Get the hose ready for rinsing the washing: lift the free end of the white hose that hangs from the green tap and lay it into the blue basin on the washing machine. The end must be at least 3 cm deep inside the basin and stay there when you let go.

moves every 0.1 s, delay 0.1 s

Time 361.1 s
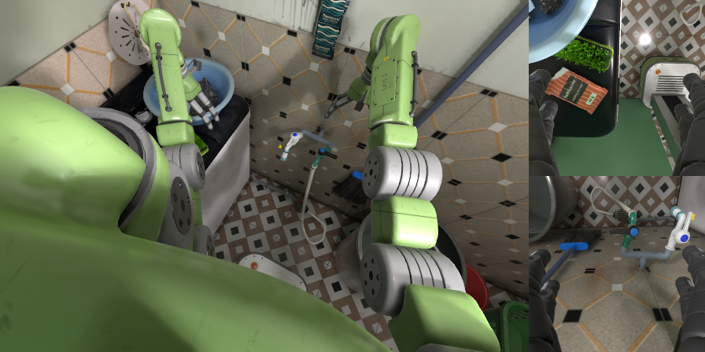C563 R569630366500600500412500548126t518426647i518574647m482574647r482426647e558583291 L443630373500600500588500452126t518574647i518426647m482426647r482574647e454594301

R500499498 L500499498
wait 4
R501499498
hold
hold
hold
R501498498 L503500498t500499500i500501500m500501500r500499500
R507491498502502500500 L514505498499504500500t500494500i500506500m500506500r500494500
R514482498504504501500 L526510497498507500500t500488500i500512500m500512500r500488500
R519475497505505501500 L535514495498509500500t500489500i500512500m500512500r500488500
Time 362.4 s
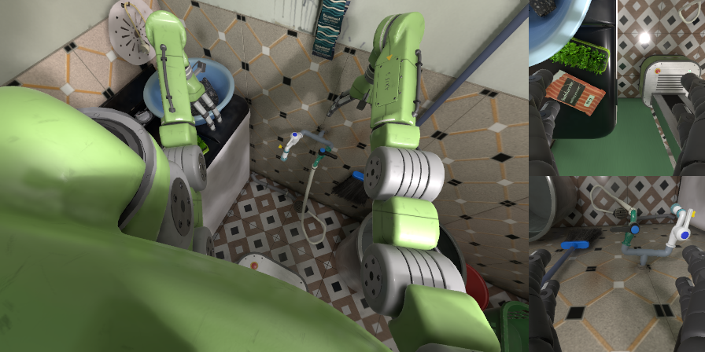C563 R571629366500600501413500549126t518426647i518574647m482574647r482426647e559582290 L445631373500600499587500450126t518572647i518428647m482428647r482572647e456594301

R522471496506506501500 L541516493498511500500t500491500i500511500m500511500r500489500
R524468496507507501500 L545518491498512500500t500494500i500511500m500511500r500489500
R525465496508507500500 L548518491499512499500t500495500i500511500m500511500r500489500
R525463495508506499500 L548518490499512498500t500495500i500511500m500511500r500489500
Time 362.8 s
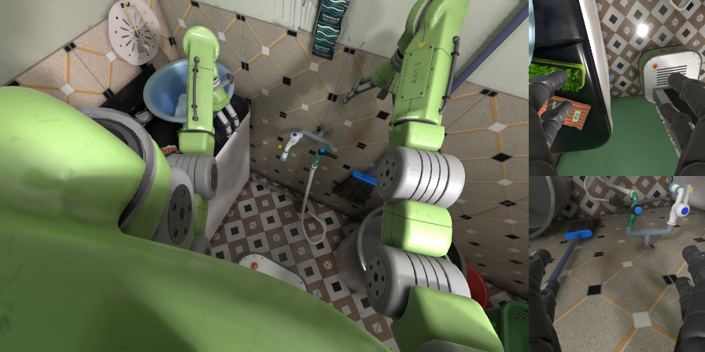C563 R581615365499599511418493557126t518426647i518574647m482574647r482426647e563580288 L464639370499600496576498436097t518558647i518445647m482445647r482555647e461598299

R525464493508505498500 L548517488499513498500t500493500i500511497m500511497r500489497
R525464492508505498500 L548516487499512498500t500492500i500511493m500511493r500489493
R524463492508505498500 L549516486500511498500t500491500i500512487m500512487r500488487
R525462491508505497500 L549516485501511497500t500491497i500512487m500512487r500488487
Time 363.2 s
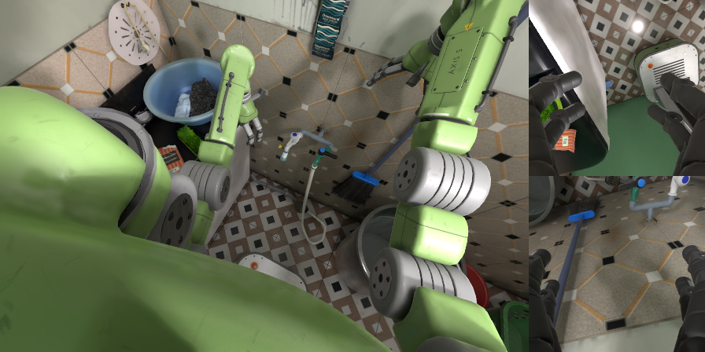C563 R592599363503597523423488562126t518426647i518574647m482574647r482426647e567576285 L485647365500600494563496423073t518549647i518460642m482460642r482540642e466602296

R525462490509505496500 L548515484501511497500t500491493i500504493m500504493r500496493
R524462489509505496500 L548514483501510496500t500492490i500504496m500504496r500497496
R523463488509504496500 L547514482501510496500t500490487r500498498
R522462488509504495500 L546514481501510496500t500490495i500504498m500504498r500496498
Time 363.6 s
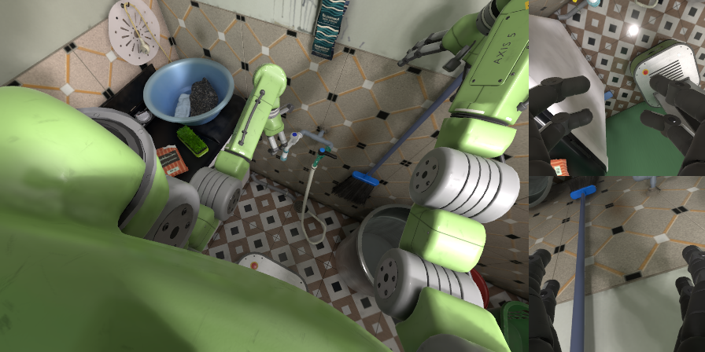C563 R602583360511593536427483566126t518426647i518574647m482574647r482426647e571572281 L506654358503600495550495414053t518537639i518469632m482469632r482532632e471606293

R522462487508504494500 L547513481502509495500t500490501i500514494m500514494r500486494
R522462486508504493500e506488492 L547512480502508494500t500503502i500500499m500500499r500500499
R520465486508503493500 L546512478502508494500t500501495i500497501m500497501r500503501
R513477490505502495500 L545512477502508494500t500501494
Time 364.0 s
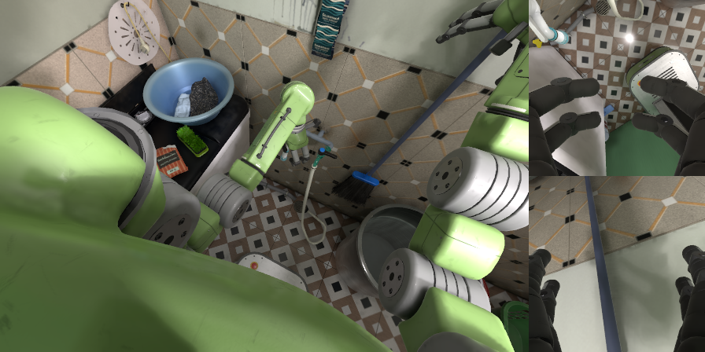C563 R612566355521586546429481568126t518426647i518574647m482574647r482426647e574567278 L527659350509600497537494407039t518531636i518475629m482475629r482525629e476609290

R505489495 L545511477503508493500
R500497498 L545511477503508493500
R499499499501500500500 L544510476503507493500i500499500m500499500
L544510475503507492500
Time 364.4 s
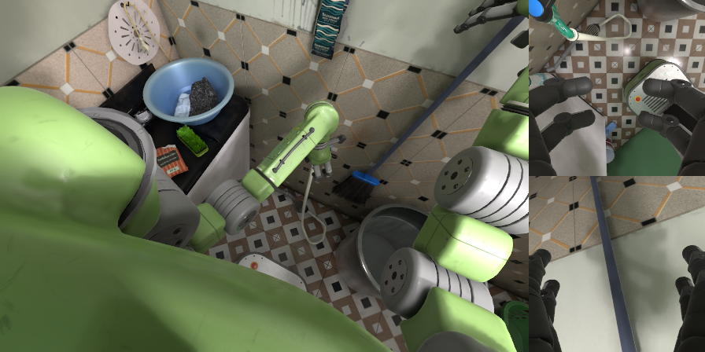C563 R615561353524584548429482568126t518426647i518574647m482574647r482426647e575565277 L547665340517599499525495403043t518530630i518471631m482471631r482529630e480613288

L544509474503506492500
L544508473503506492500
L543508473503506491500
L541507474503506491500
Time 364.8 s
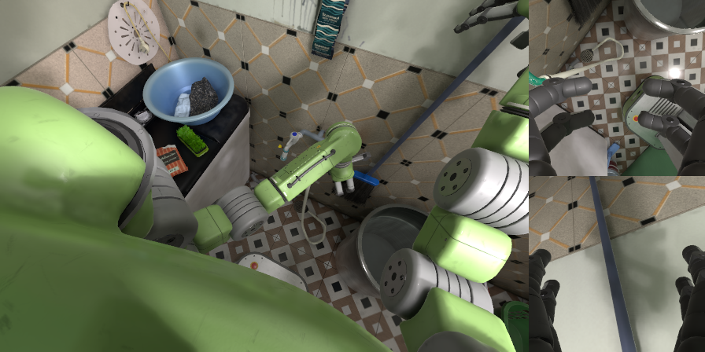C563 R615561353524584549429481568126t518426647i518574647m482574647r482426647e575566277 L564668330526597501517497401044t518530630i518470631m482470631r482530630e485616285

L538506476503505491500
L532505479503504492500
L526503483502503493500
R498498498 L514501490
